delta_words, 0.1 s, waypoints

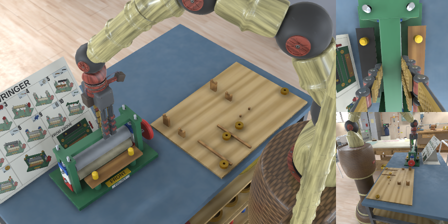R -237 1077 995, 1 100 0, 66 0 -75, 33. Base. Camera 2110, -3 71 70, 100 4 0

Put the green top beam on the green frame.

R right 1 up 1 near 1 tipaway 0 open 11 B500500500
